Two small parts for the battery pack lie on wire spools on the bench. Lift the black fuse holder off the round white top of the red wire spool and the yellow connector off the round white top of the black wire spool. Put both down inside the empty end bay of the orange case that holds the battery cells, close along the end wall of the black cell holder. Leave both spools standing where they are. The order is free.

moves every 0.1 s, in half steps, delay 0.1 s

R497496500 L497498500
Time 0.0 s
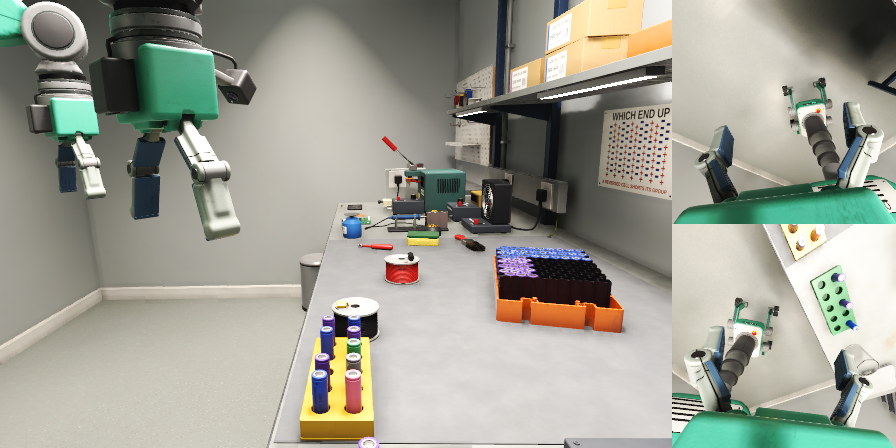C511 R470514336500600500572500431116e448447254 L408515403500600500572500431116e334443363

B502501499
B506503498
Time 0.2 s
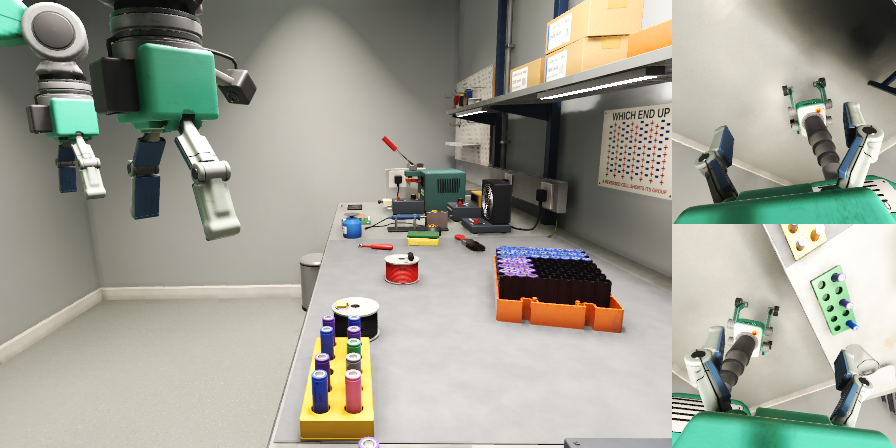C511 R470514336500600500572500431116e448447254 L408515404500600500572500431116e335444363

B512507496
B519510494
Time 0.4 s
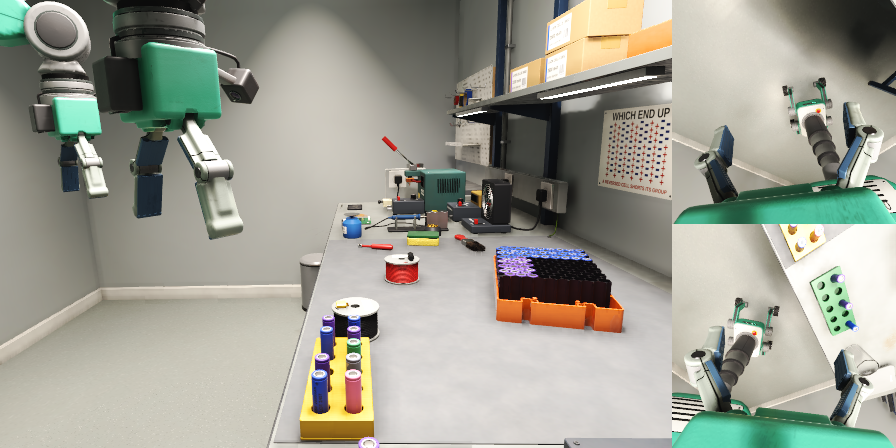C511 R472514337500600500571500430116e449447256 L410514406500600500571500430116e336444366

B526514492
B532517490
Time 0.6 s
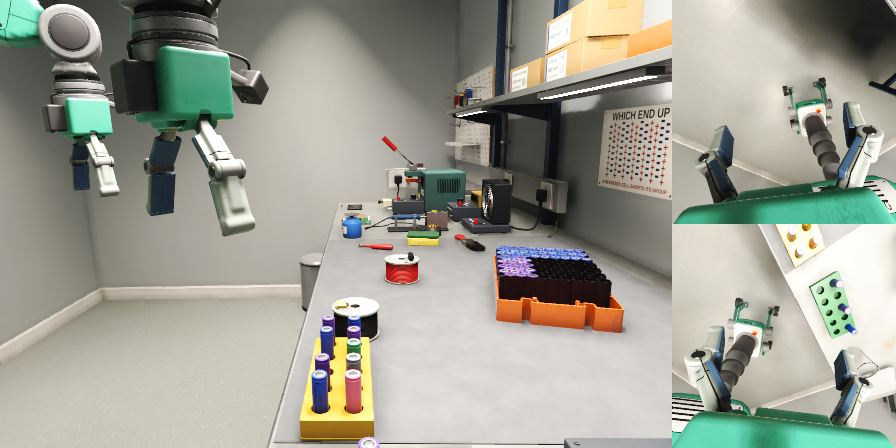C511 R473514341500600500571500429116e450447261 L413514410500600500571500429116e338444372

B538520488
B543522486
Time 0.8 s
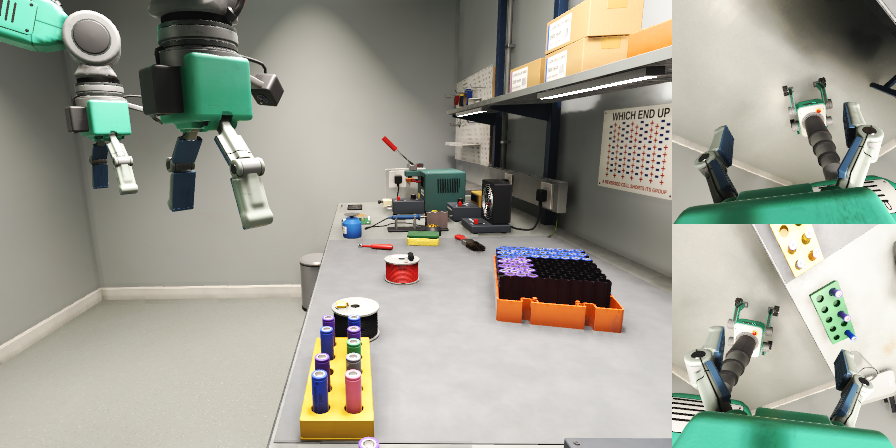C511 R476514348500600500570500428116e452447268 L417515418500600500570500428116e342444380

R497498500 B548524485
B551526484
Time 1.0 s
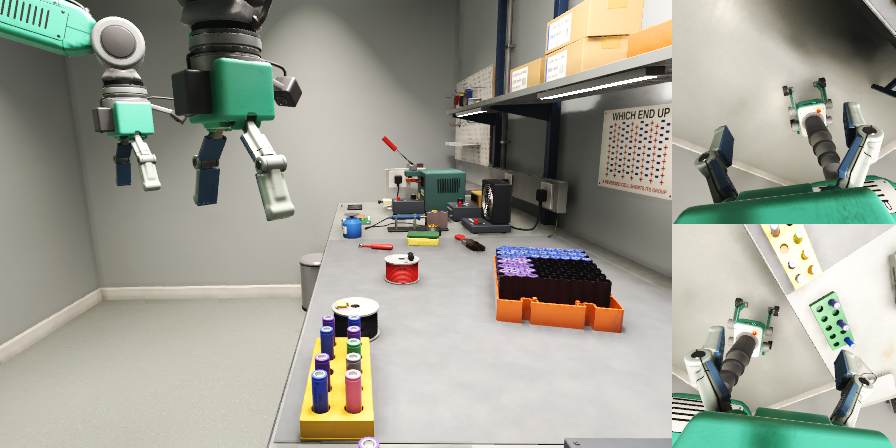C511 R481514356500600500568500427116e455447276 L423515427500600500568500427116e347444391

B556528482
B559530481
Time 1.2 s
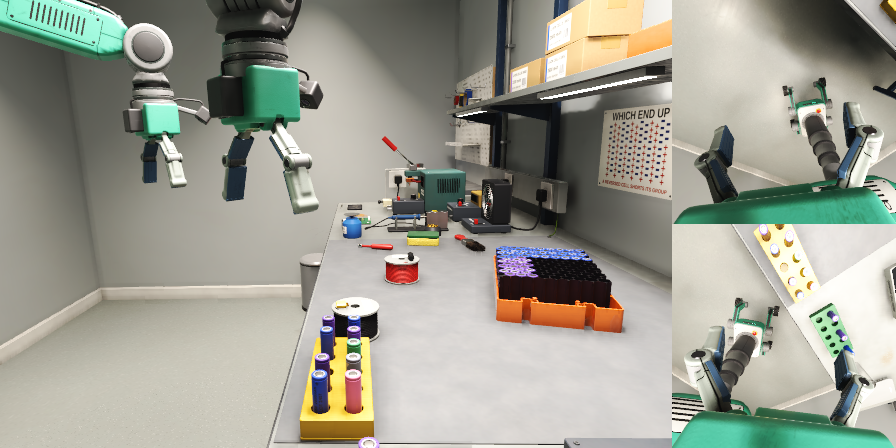C511 R486514364500600500566500425116e458447285 L430515437500600500566500425116e354444403

B562531480
B564532480
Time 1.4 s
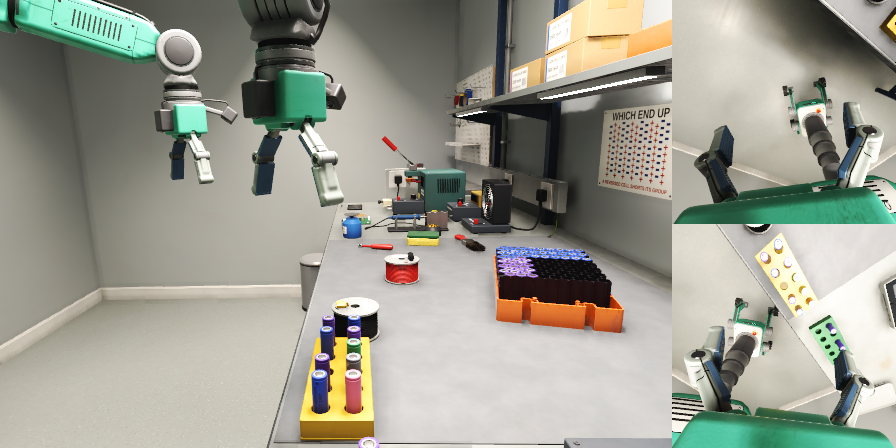C511 R493514374500600500564500423116e463447296 L439515449500600500564500423116e362444417

L496496499 B566533479
B566533479
